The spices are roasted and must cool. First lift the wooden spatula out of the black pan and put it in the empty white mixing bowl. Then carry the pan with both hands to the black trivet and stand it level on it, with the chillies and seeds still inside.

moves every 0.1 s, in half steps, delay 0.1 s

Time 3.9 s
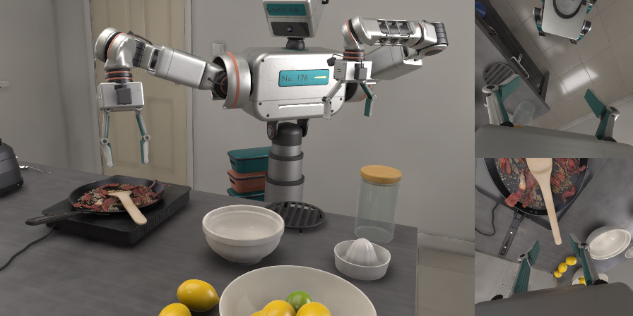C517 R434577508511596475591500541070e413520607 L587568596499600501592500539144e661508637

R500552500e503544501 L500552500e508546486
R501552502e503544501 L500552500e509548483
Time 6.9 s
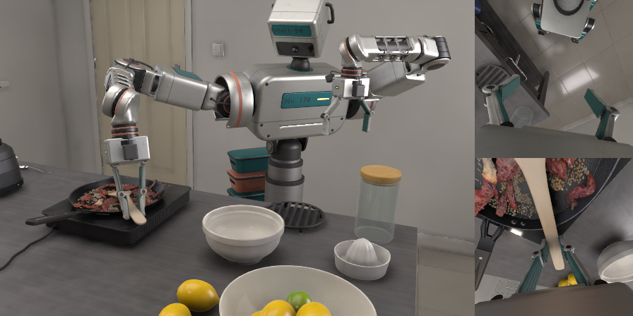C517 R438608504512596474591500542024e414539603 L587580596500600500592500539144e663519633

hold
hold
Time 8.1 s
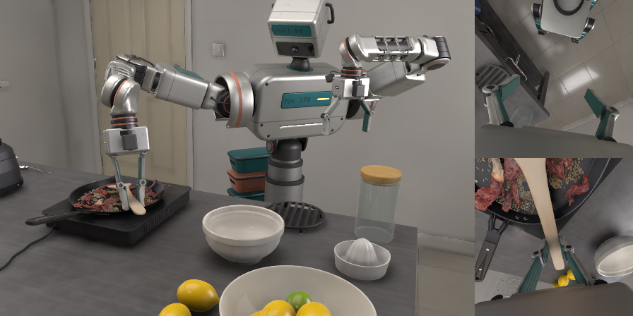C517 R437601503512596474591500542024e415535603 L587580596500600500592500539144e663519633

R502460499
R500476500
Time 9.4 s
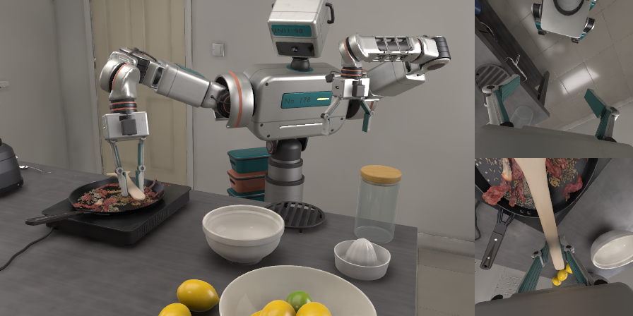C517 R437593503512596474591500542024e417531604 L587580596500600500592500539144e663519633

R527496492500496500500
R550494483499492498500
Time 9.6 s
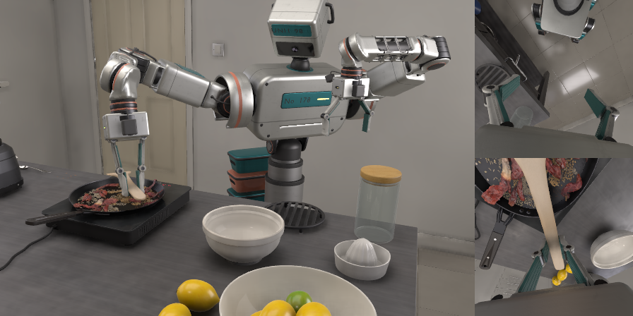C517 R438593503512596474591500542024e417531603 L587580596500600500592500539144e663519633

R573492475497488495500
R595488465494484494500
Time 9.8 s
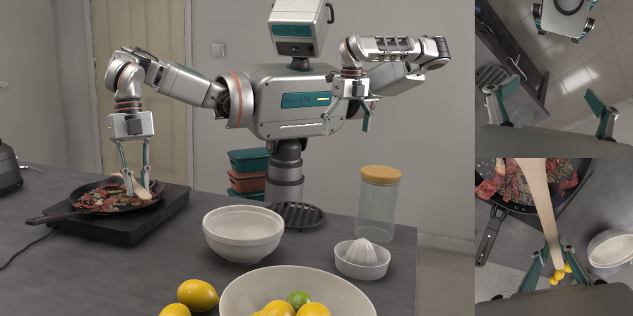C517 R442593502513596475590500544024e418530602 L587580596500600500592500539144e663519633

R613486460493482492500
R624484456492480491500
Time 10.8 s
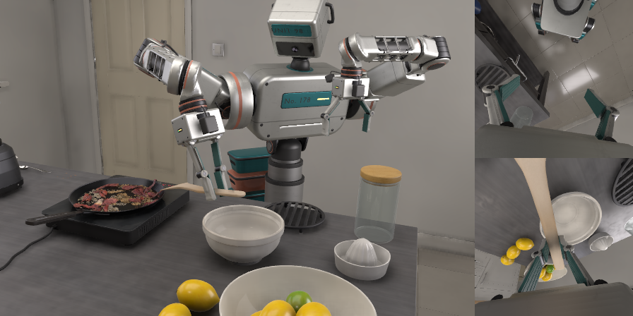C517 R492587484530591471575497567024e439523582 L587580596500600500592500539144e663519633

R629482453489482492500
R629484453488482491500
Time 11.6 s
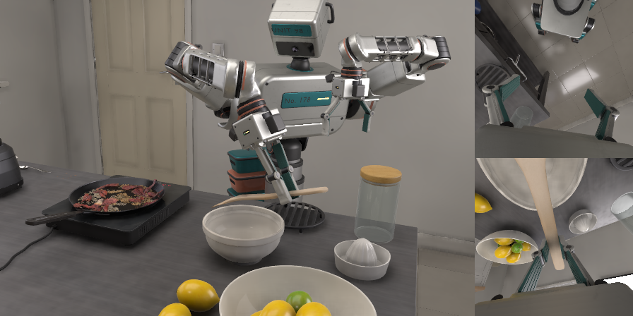C517 R529582470542586469561499579024e464524567 L587580596500600500592500539144e663519633

hold
hold
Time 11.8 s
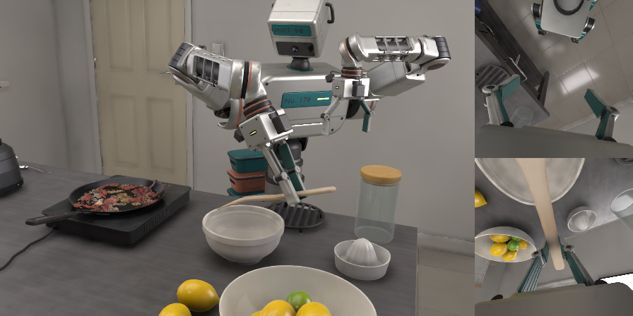C517 R531582469542585468560500580024e467525566 L587580596500600500592500539144e663519633

hold
hold
R500508500
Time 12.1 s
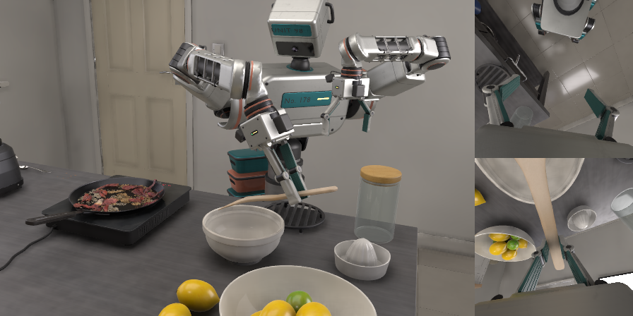C517 R532582469542585468560500580024e467525566 L587580596500600500592500539144e663519633

R498520501
R497542499
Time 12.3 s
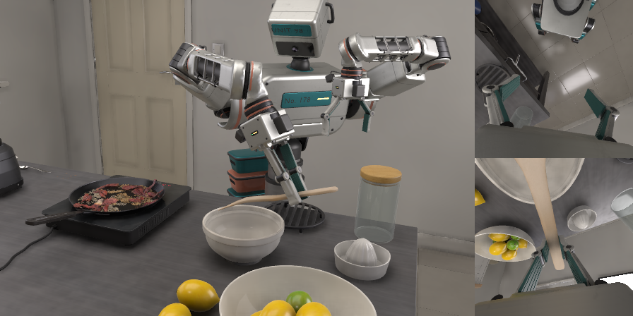C517 R532582469542585468560500580024e467525566 L587580596500600500592500539144e663519633

R499560498e486528492
R500570500
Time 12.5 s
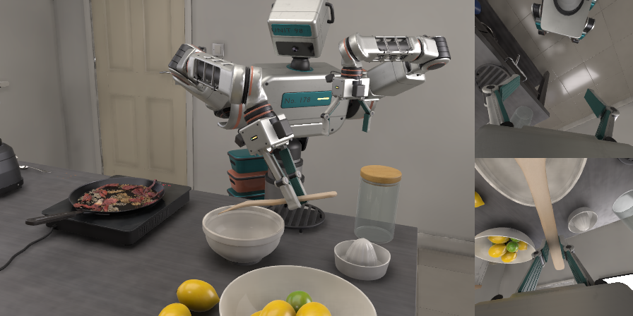C517 R532586469542585468560500580024e467526566 L587580597500600500592500539144e663519633

R500570500
R500560500
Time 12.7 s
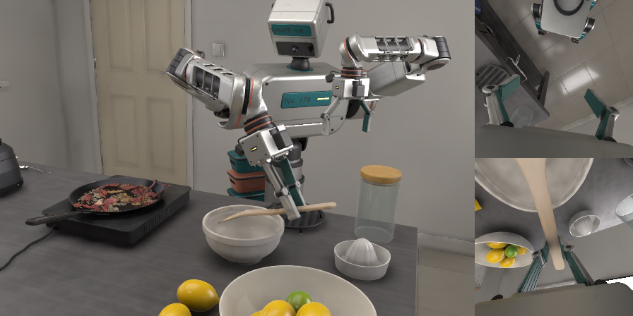C517 R532592469542585468560500580024e466529565 L587580596500600500592500539144e663519633

R500548500
R500534500
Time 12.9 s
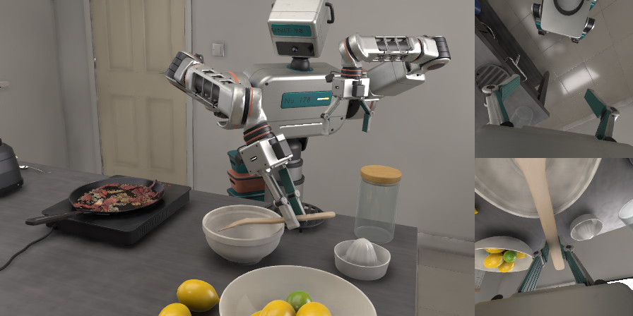C517 R532597469542585468560500580024e465531564 L587580596500600500592500539144e663519633

R500524500500500500531
hold
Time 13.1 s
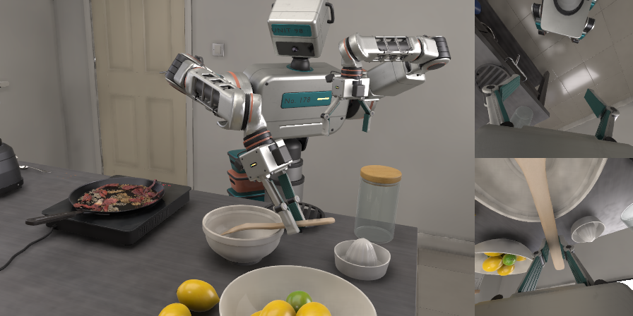C517 R532599469542585468560500580024e465532564 L587580596500600500592500539144e663519633

hold
hold
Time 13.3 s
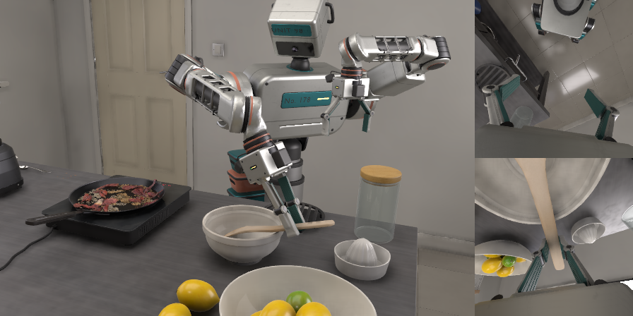C517 R532600469542585468560500580031e465532564 L587580596500600500592500539144e663519633

hold
hold
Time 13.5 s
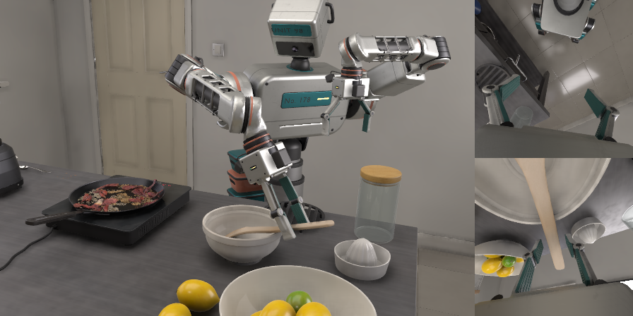C517 R532601469542585468560500580055e465533564 L587580596500600500592500539144e663519633

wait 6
R496492505
R491482508
R480466513
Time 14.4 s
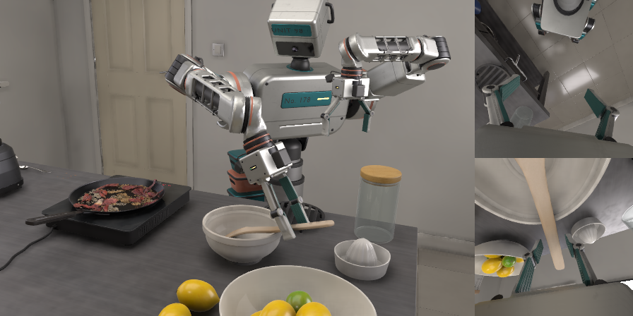C517 R532600469542585468560500580055e464532564 L587580596500600500592500539144e663519633

R471452518500498500500
R457444522497494504500
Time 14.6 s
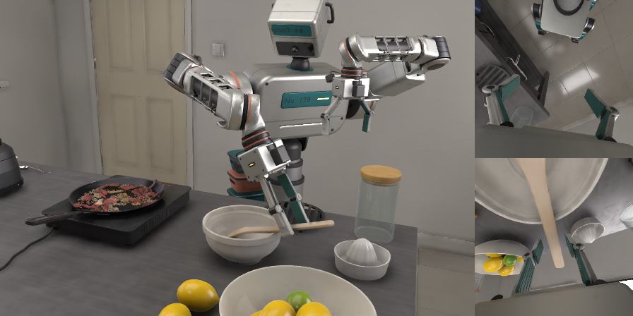C517 R530598470542585468560500580055e463531565 L587580596500600500592500539144e663519633

R443446525495488507500
R424460524492480514500
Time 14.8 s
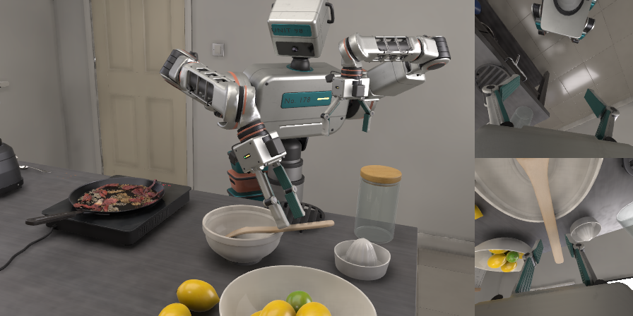C517 R528594472543585468559501581055e460529567 L587580596500600500592500539144e663519633

R413474521490474519500e449490531
R402488518489468525500e450500526
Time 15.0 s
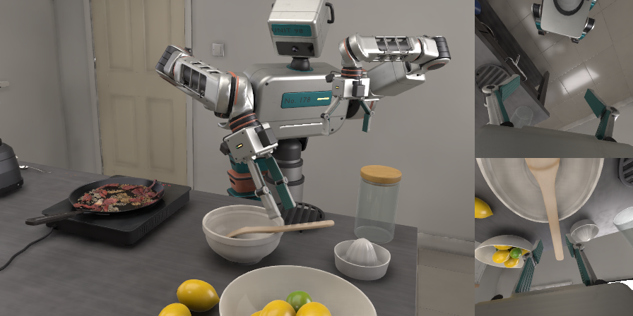C517 R522590474541585468555504583055e456527569 L587580596500600500592500539144e663519633

R399496516485464527500e452500525
R396498515486462528500e453502526
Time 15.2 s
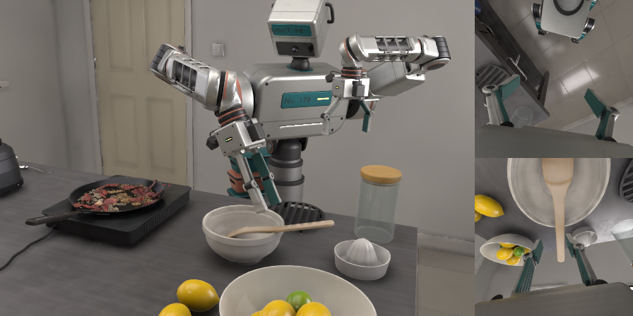C517 R514588475539587468548510587055e452526572 L587580596500600500592500539144e663519633

R394500516486462528500e456500527
R393502514486462528500
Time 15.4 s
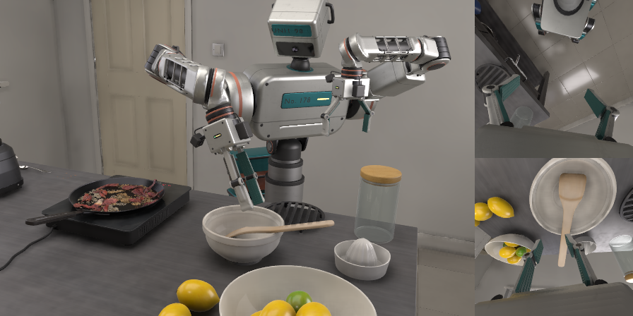C517 R506588476535588468537518591055e448526574 L587580596500600500592500539144e663519633

R393502514488462527500
R393502514489460529500 L500500500
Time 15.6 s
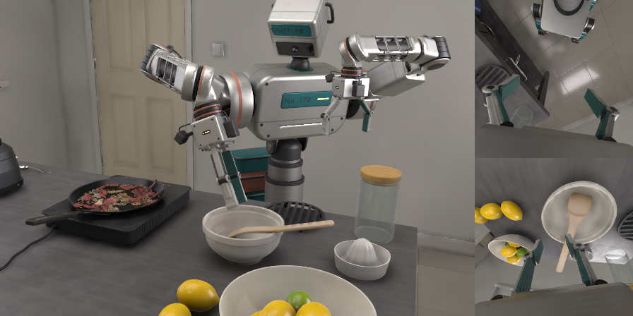C517 R497588478532589468526524594055e444527576 L587580597500600500592500539144e663519633

R394500516489460529507
R394500516491460528500
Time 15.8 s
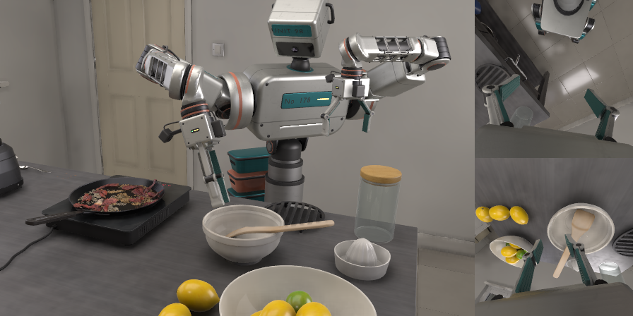C517 R489588479528591469513529595055e441527579 L587580596500600500592500539144e663519633

R393502514492460530513
R393502514493460529500
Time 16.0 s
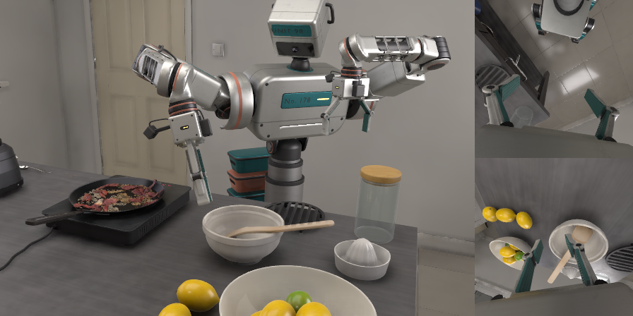C517 R480588480525592469500532595059e438527581 L587580597500600500592500539144e663519633

R393502514493460529500
R393502514493458529500e471510521
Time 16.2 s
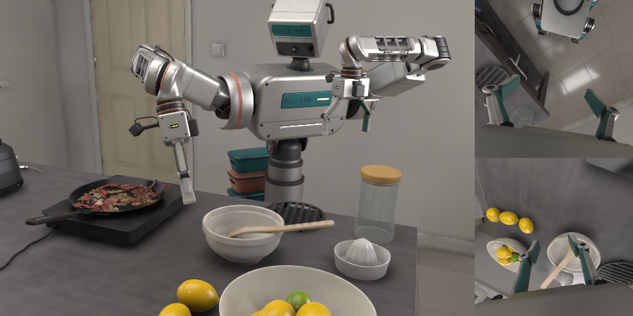C517 R471588481521593469486534593068e435527583 L587580596500600500592500539144e663519633

R393502514495458528500e472512520
R393502514495458528500
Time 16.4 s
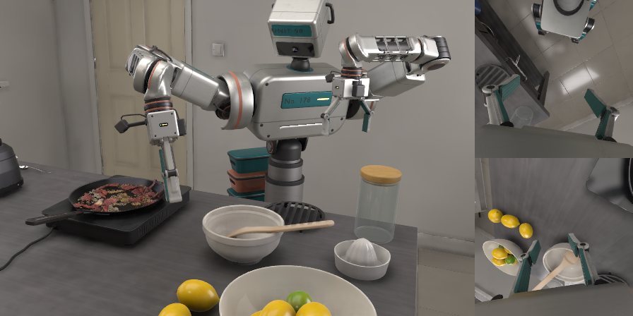C517 R463588483517594469473534590068e433528585 L587580597500600500592500539144e663519633

R393502514495458528500
R394502516498458529500
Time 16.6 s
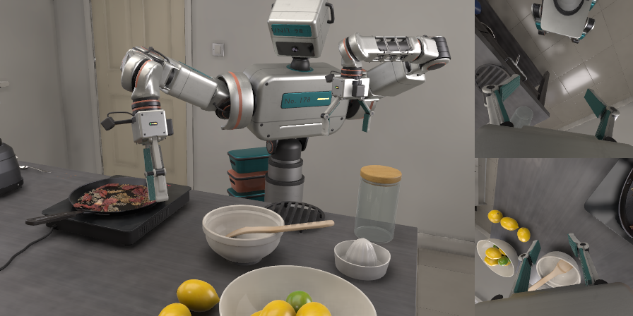C517 R454589484514594470460533585068e430529587 L587580597500600500592500539144e663519633

R393500514498460529500
R395502513500460528500
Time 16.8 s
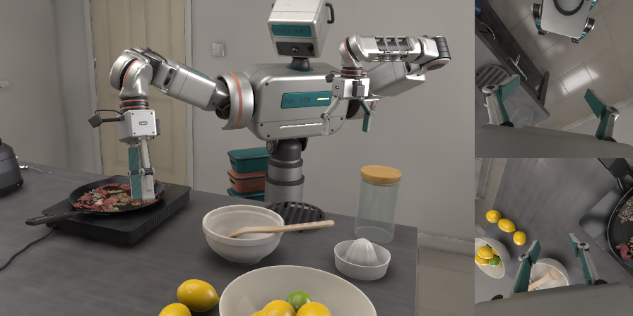C517 R445589485510595470448531579068e428530588 L587580597500600500592500539144e663519633

R393502514500458528500
R394502516502458529500
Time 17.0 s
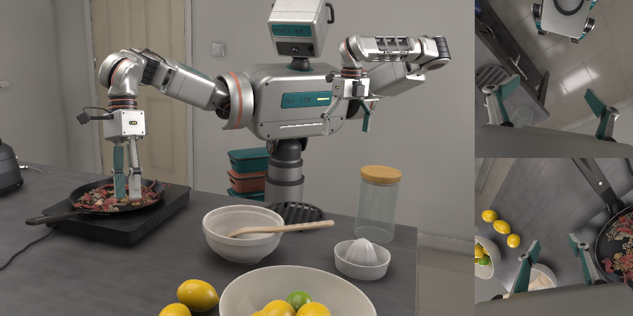C517 R437589486506595470437527573068e427530590 L587580597500600500592500539144e663519633

R393500514502458529500
R394500516502458529500
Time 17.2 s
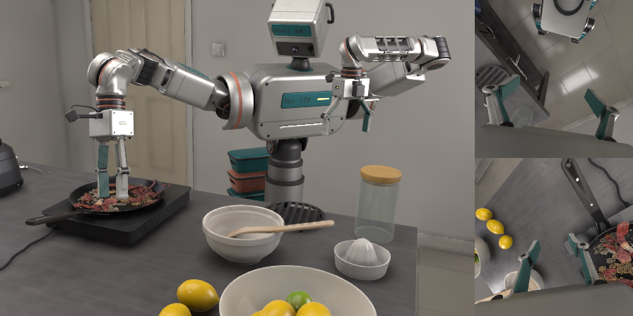C517 R428589487502596471427521565068e426530591 L587580597500600500592500539144e663519633

R396500515504458528500
R402502514503462526500
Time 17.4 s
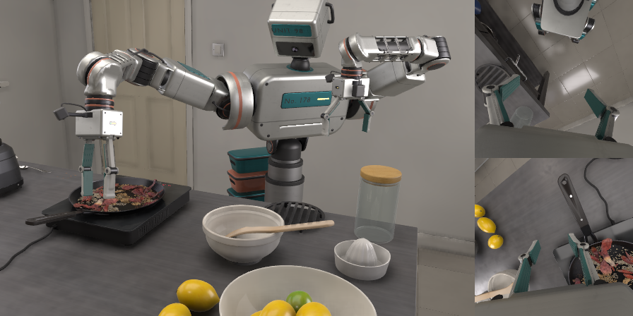C517 R419589488499596472418515555068e425531591 L587580597500600500592500539144e663519633

R415500511504466523500
R434502509503474517500
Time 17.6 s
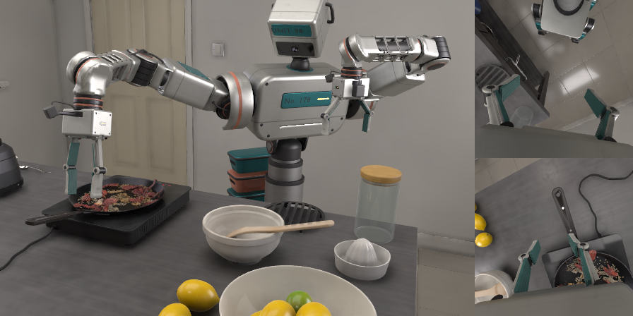C517 R411589490495596472411508546068e425531591 L587580597500600500592500539144e663519633

R453500506502482512500
R472500504502490508500
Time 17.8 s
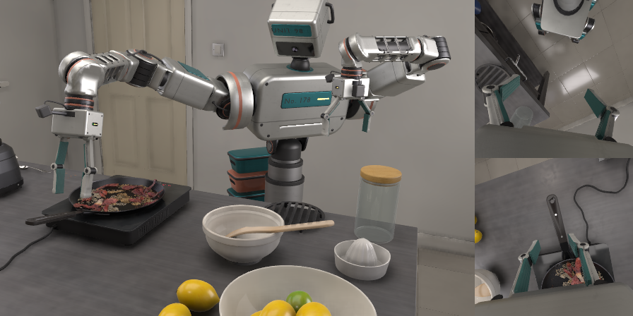C517 R405589490492596472408503538068e424532592 L587580597500600500592500539144e663519633

hold
R496500500
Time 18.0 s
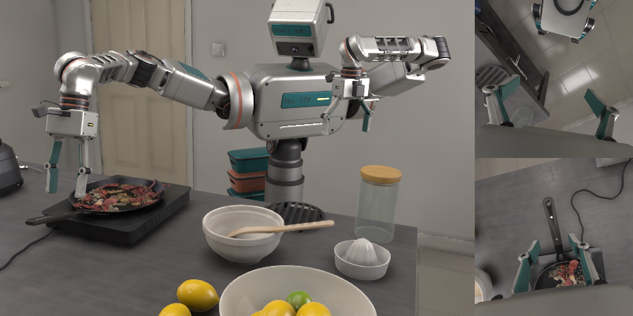C517 R402589491491596473406501534068e424532591 L587580597500600500592500539144e663519633

hold
hold
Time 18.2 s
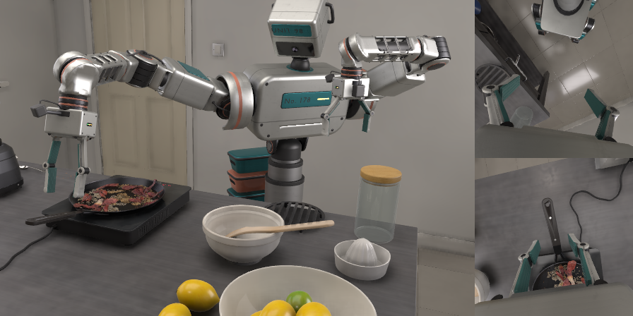C517 R402589491490596473406500534068e425532591 L587580597500600500592500539144e663519633

hold
R499510498500500500497e495512503
R501522497500500500489
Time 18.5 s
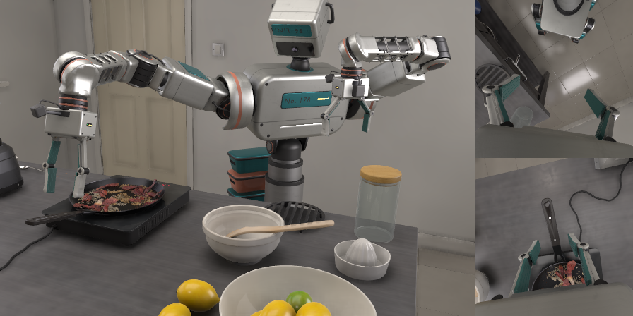C517 R401589491490596473406500534068e425532591 L587580597500600500592500539144e663519633

R500542496
R499554494500500500493
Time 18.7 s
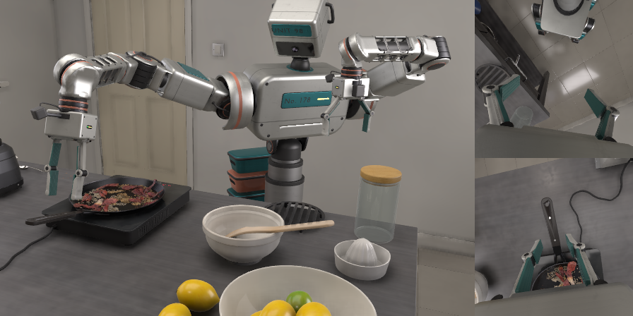C517 R401591491490596473406500534057e424533591 L587580597500600500592500539144e663519633

R498560492
R497560495500500500496
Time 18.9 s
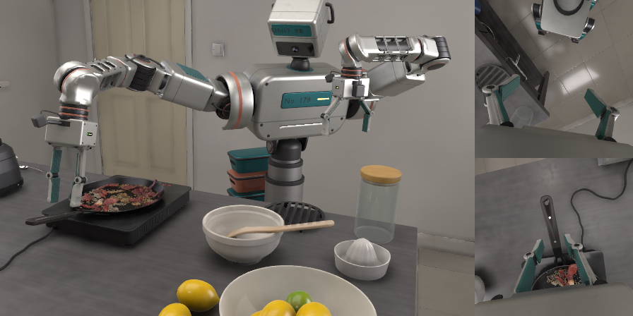C517 R401596490490596473406499534050e424535591 L587580597500600500592500539144e663519633

R497552495
R498546497
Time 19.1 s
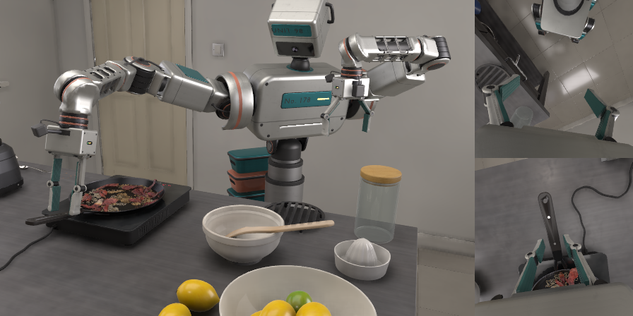C517 R401601490490596473406499534046e423537590 L587580597500600500592500539144e663519633

R500534496
R501524497
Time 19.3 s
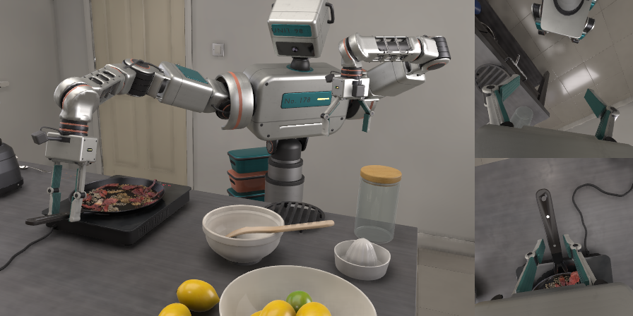C517 R401604489490596473406499534046e423538590 L587580597500600500592500539144e663519633

R499514498
R500506500497500499497
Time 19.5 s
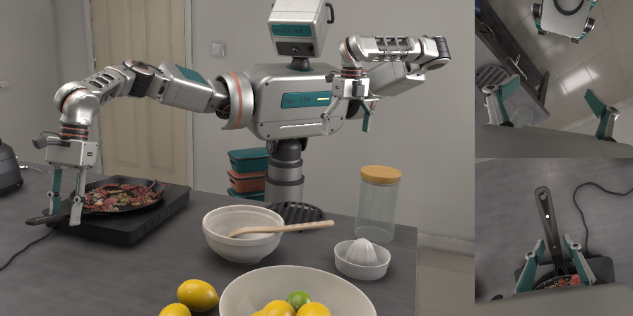C517 R401606489490596473406499534046e423539590 L587580597500600500592500539144e663519633

hold
R500500500500500500460
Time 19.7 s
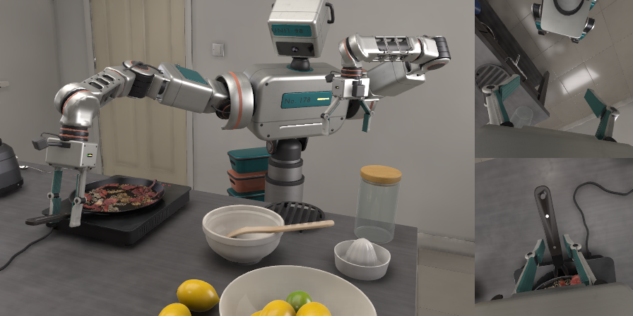C517 R401607489490596473406500534046e422540590 L587580597500600500592500539144e663519633

R500500500500500500460
R500500500500500500467
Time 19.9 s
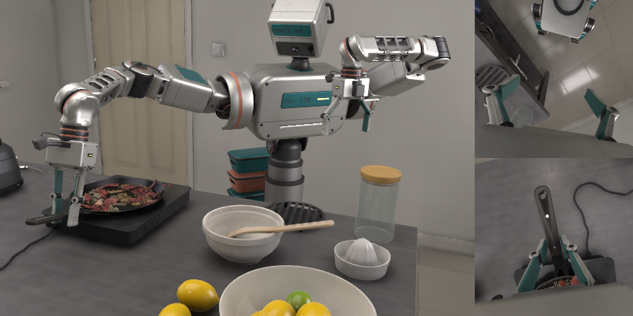C517 R401607489490596472406500534026e422540590 L587580597500600500592500539144e663519633

hold
hold
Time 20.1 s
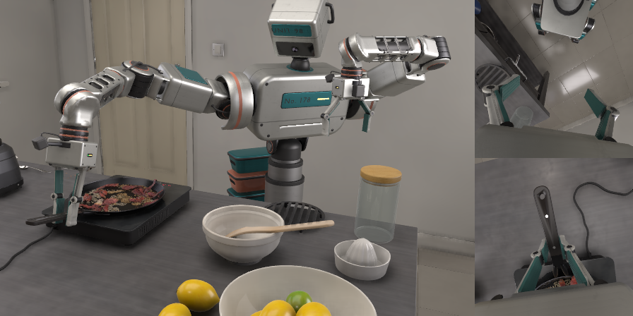C517 R401607489490596473406500534026e422540590 L587580597500600500592500539144e663519633

hold
hold
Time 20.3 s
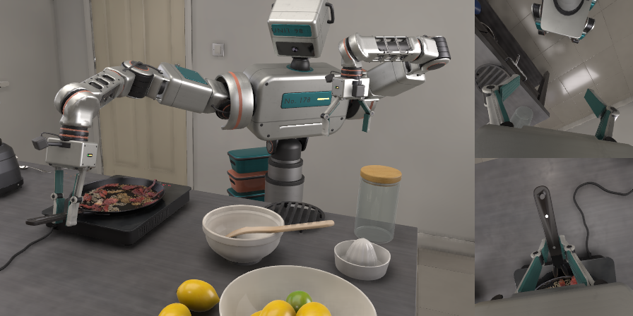C517 R401607489490596472406500534026e422540590 L587580597500600500592500539144e663519633

hold
hold
